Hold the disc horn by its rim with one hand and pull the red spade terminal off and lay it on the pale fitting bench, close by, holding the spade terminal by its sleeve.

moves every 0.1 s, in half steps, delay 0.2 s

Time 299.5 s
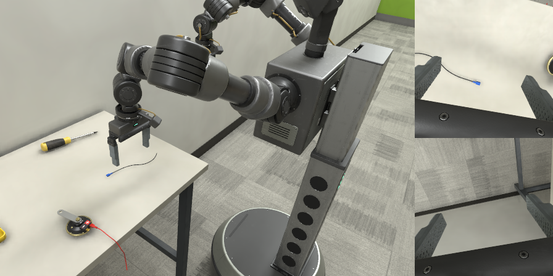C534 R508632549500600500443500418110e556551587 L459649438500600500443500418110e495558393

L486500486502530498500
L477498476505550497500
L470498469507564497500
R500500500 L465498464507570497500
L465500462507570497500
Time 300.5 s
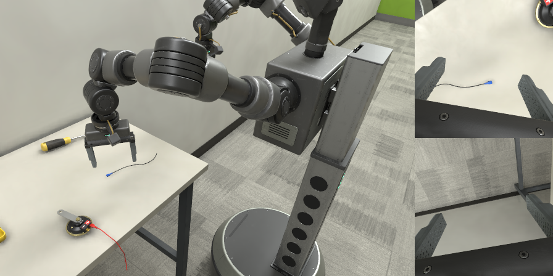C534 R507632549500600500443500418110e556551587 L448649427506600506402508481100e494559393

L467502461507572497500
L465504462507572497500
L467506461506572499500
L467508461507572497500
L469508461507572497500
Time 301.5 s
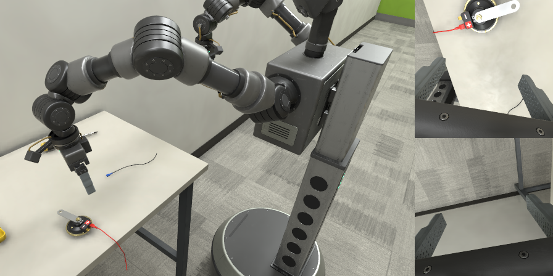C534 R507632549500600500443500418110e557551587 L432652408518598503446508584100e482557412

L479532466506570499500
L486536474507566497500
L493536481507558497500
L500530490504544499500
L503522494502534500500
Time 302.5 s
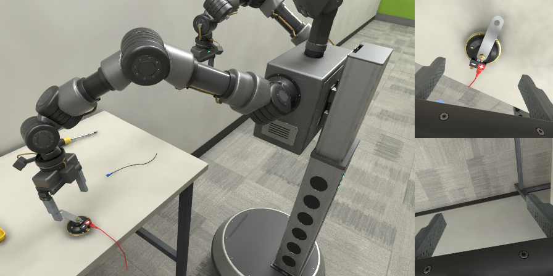C534 R507632549500600500443500418110e556551587 L427663399520598494527500596100e474565420

hold
L505532497500500502488
L507564493
L511584492
L507580493502502500500
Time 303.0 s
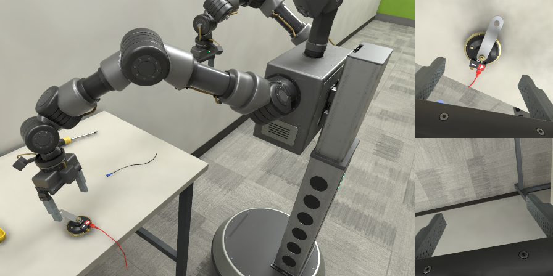C534 R507632549500600500443500418110e556551587 L427665399520598494527500596100e474566420

L509564495
L509548497
L506526499
hold
hold
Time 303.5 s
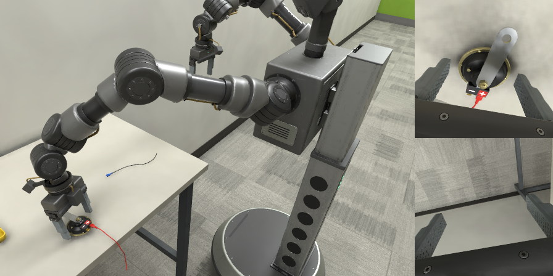C534 R507632549500600500443500418110e556551587 L429682397520598495528500596088e471576417

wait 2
R500500500500500500460 L502498500500500500464
R500500500500500500460
R500500500500500500460
R502500500500500500461
hold
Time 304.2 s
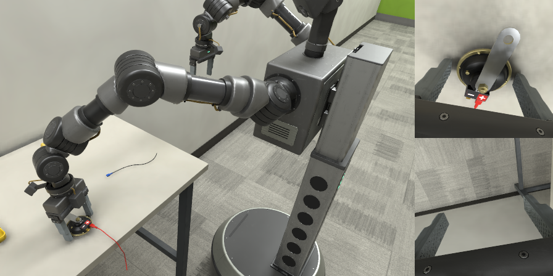C534 R507632549500600500443500418096e556551587 L429683397520598495528500596077e471576416

hold
R500500498498502500500 L500498502
R500506484492512499500e500504502 L507488509500494500500
R503514468486524496500e497510508 L519476523500486500500
R504524448477536494500e489528519 L536466544500476502500
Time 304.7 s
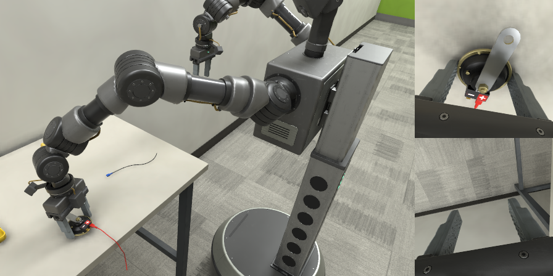C534 R507632549500600499442500418064e556551587 L429683397520598495528500596069e471576416

R506530432471546494500e481552534 L553466563500470500500
R505536426467552493500 L563472578500466500500
R501534423465554493500 L566478585500464498500
R497534423463556492500 L570482587500462498500
R499534423465554491500 L570486585500464498500
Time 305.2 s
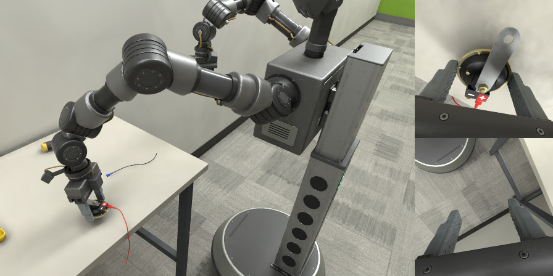C534 R508638535502598478418489444064e553559592 L440677410519598499506500600069e477566413

R497534425465554491500 L570490583500464500500e523478479
R495532424465554493500 L570492585500462500500e519484483
R493532426465554493500 L570494585500462498500e515490484
R493534428465554493500 L570494587500462498500e510496487
R491534428465554493500 L570498587500462500500e503500494
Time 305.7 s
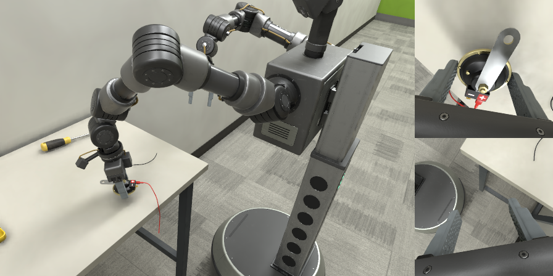C534 R507647517493588452402486489064e549580600 L456674431519598505475500597069e483560408

R489534428465556493500 L570500587502462500500e498502502
R486534429467554493500 L570504585502464500500
R484536431465554491500 L568508585502464498500
R480536432465554493500 L565514581500464498500
R475538438467554493500 L558518571500466498500
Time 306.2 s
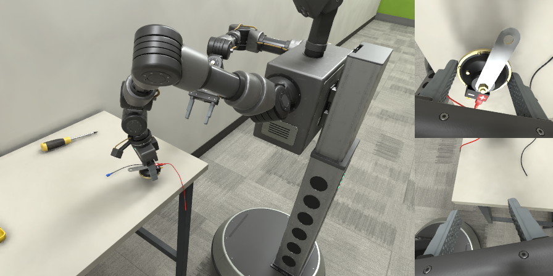C534 R505655499473573437407497536064e546602601 L472675451516598511447500585069e483559407

R474536444471550494500 L548524558500472500500
R475532452473546494500 L536528544502476500500
R477524464478536497500 L520530525502482500500
R481520477484526498500 L510528512502488500500
R490510488492514499500 L503518505500494500500
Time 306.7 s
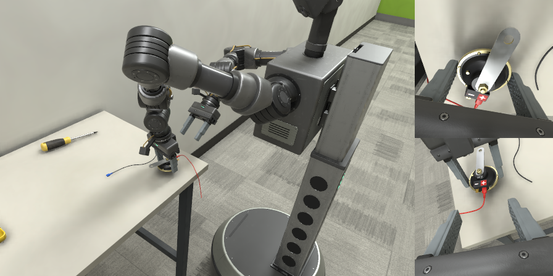C534 R499663486451559436429516569064e544623593 L483680466514598515428500569069e477563416

hold
R500500500
hold
hold
hold
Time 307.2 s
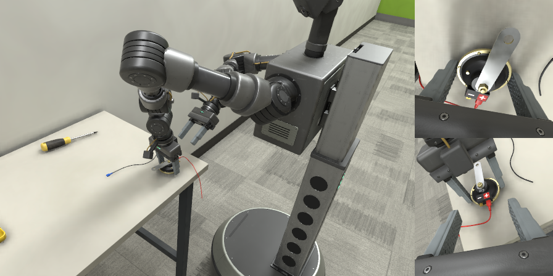C534 R497664483446556437436521574064e545630590 L484683467513598515425500566069e474566418

R490522486500500500460
R480546473500500500460
R477560466500500500460
R478556470500500500470
R483546479
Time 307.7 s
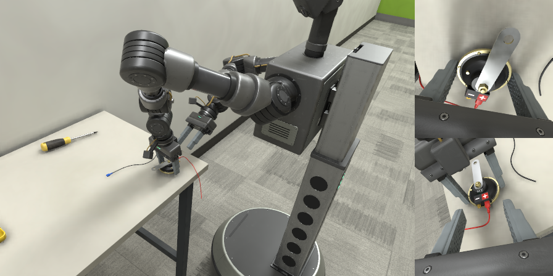C534 R495670480446556437436521574044e545633587 L484683467513598515425500566069e474566418

R488534486
R493518493
hold
hold
hold
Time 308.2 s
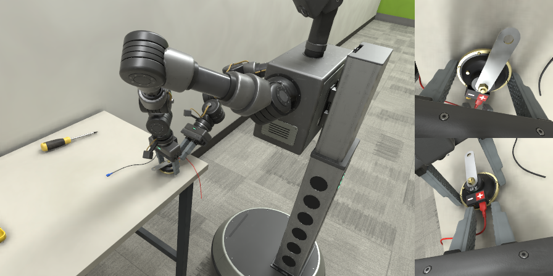C534 R492678476446556437436521574022e545639582 L484683467513598515425500566069e475566418

hold
hold
R500500500500500500487
hold
hold
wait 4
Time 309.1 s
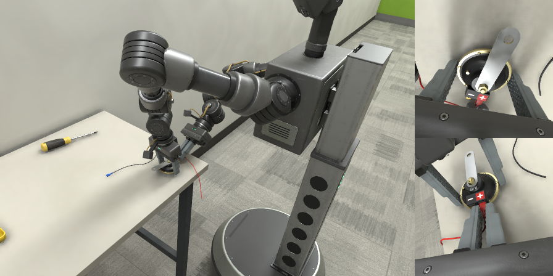C534 R492679476446556437436521574007e545640582 L484683467513598515425500566069e475566418

R498500498
hold
R498500498
hold
hold
R500500500500500500493
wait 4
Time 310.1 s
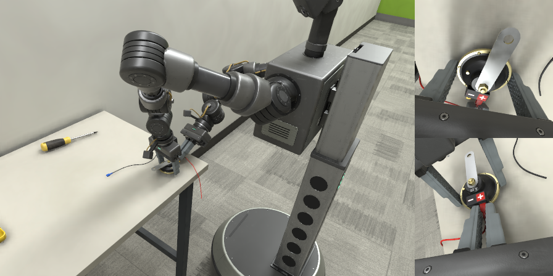C534 R491679476446556437436521574007e545640581 L484683467513598515425500566069e475566418

hold
R500500500
R503500505
R505500509498490500500
R506500515500474500500
R508500511500486500500
R512502502502532500500
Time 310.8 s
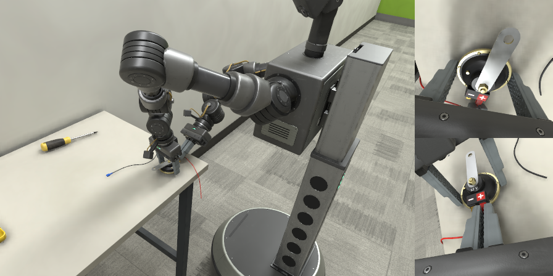C534 R492678476448556435433521571003e545640582 L484683467513598516425500566069e474566418

R512500500502536500500
R505502507502486498500
R500500510500468498500
R507502507500512498500
R512500504
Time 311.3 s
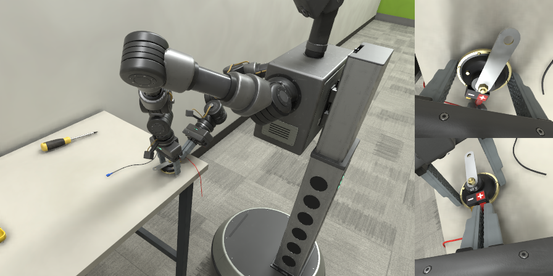C534 R493678476449556435432521571003e546640582 L485683467513598516425499566069e474566418

R507502507502486500500
R502500510502468498500
R507502507500512498500
R512500504502530498500
R507502507502486500500
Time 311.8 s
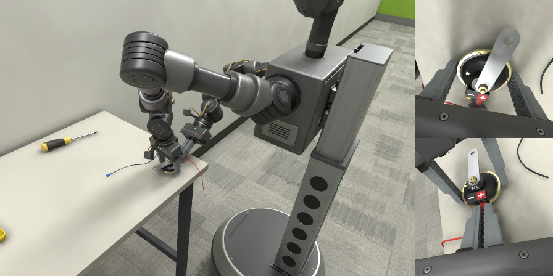C534 R493679477450556433431521569003e546639584 L485683468514598516425500566069e474566417

R502500510502468498500
R509502507500514498500
R511500506500530498500
R509500509502486500500
R504500513502468498500
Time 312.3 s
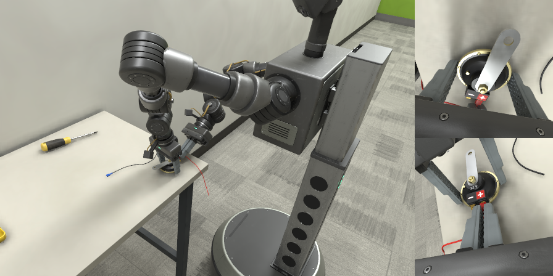C534 R493679477447556436434521572003e546640584 L485683468514598516425500567069e475566418

R509502507502512498500
R516500504500540500500
R517500507502514500500e500500502
R507498509500482498500
R497500510500480498500
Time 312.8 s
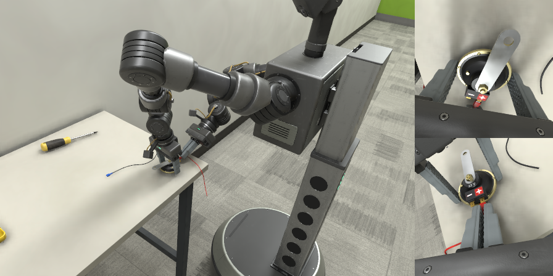C534 R495679478440555442443521579003e546641583 L484683467514598515426500567069e474566418

hold
hold
hold
hold
hold
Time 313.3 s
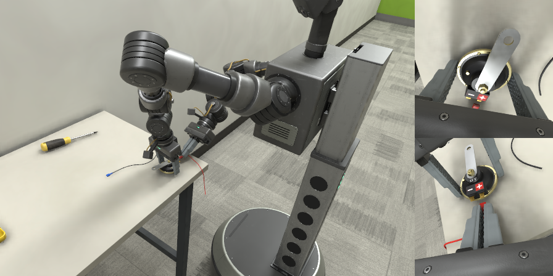C534 R495678479446556437435521573003e546639586 L484683467513598515425500566069e475566417

hold
L491490491500506500500
L481478477500514500500
L464468456500524500500
L453468438500530500500
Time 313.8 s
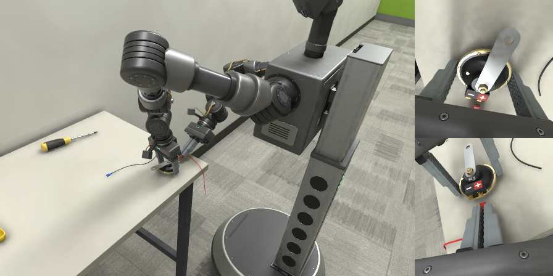C534 R495679479446556437435521573003e546639586 L483682466514598515427500568069e475566417

L440474426500534500500
L433480419500536500500e525484467
L432486415498536502500
L430486415498536502500
L432490415500538502500
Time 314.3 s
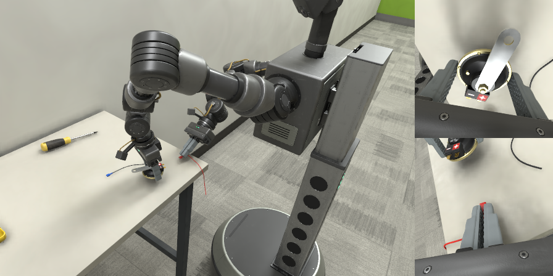C534 R495678479446556437435521573003e546639586 L471676450517598512447500585069e482562406

L430492413500538500500
L432496415500538500500
L430496415498538500500
L430498415498538502500
L430500415500538502500
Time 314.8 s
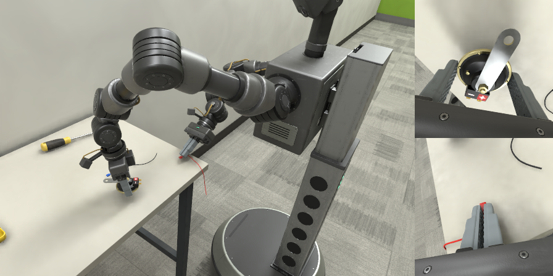C534 R495679479446556437435521573003e546639586 L454675429520598506475499597069e483561405

L432504415500538502500
L432508415500536500500
L437512422498534500500
L442518429498532502500
L452526442500528502500
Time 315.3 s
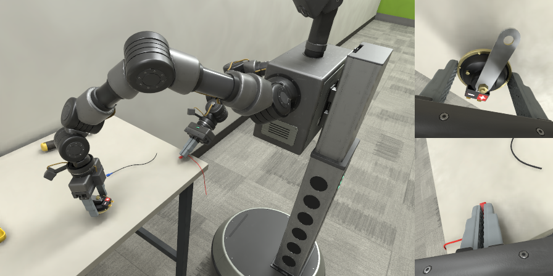C534 R495678479446556437435521573003e546639586 L438676408521598500506499600069e478565411

L464530454500524502500
L480532473500518500500
L490528486500512502500
L498518498500506500500
hold
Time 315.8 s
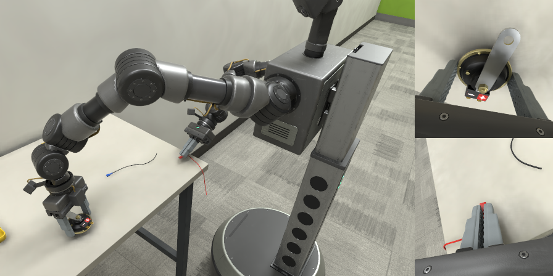C534 R495679479446556437435521573003e546639586 L429682397520598495526500597069e472575416

R502500500
L500502500500500500500
hold
L500500500
hold
hold
hold
L500498500
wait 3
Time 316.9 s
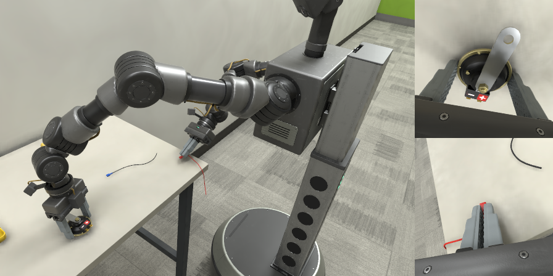C534 R495679479446556437435521573003e546639586 L429683397519598495528500596069e471577416

L502500500500500500519
hold
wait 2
L500494502
L500474502500494500500
L503448505500486498500
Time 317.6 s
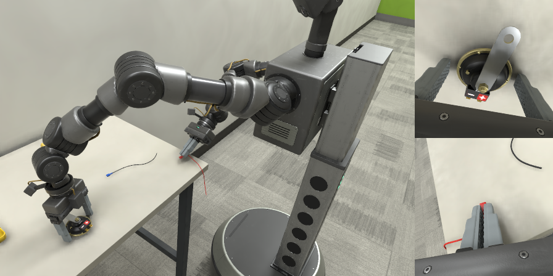C534 R495679479446556437435521573003e546639586 L429683397519598495528500596088e471577416

L512418512501478496500
L524402528501474494500
L543416553501472492500
L561444576501470492500
L573474590501470492500
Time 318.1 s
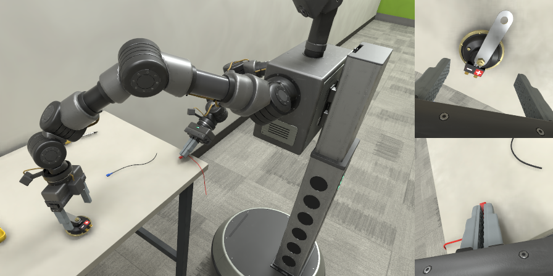C534 R495679479446556437435521573003e546639586 L431670399521598498516499599088e475567415

L577494594501470492500
L579506595501472492500
L579512597501472492500
L579516597501472492500
L579518597503470492500
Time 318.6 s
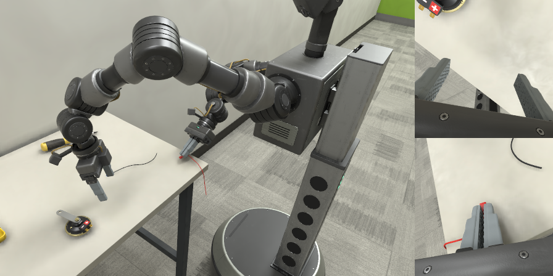C534 R495679479446556437435521573003e546639586 L447663419527596505491498600088e483557411

L577520596503470492500
L577522596503470492500
L577524594503470492500
L577526594503470492500
L575526592503470492500
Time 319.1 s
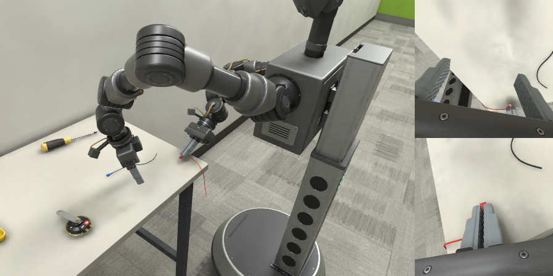C534 R495679479446556437435521573003e546639586 L465668442530595513467498595088e485559405

L575528592501472494500
L570530585501474494500
L563530578503476494500
L555530567503478494500
L545528553503482496500
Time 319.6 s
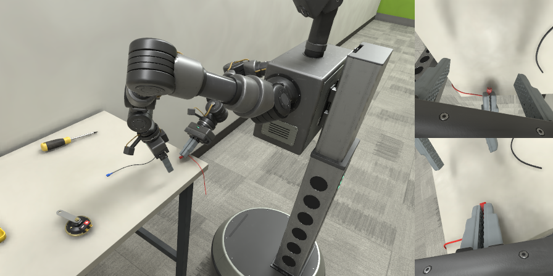C534 R495679479446556437435521573003e546639586 L482674464531593520446499584088e480566407

L533526537503486496500
L520522525502490498500
L510514512
hold
hold
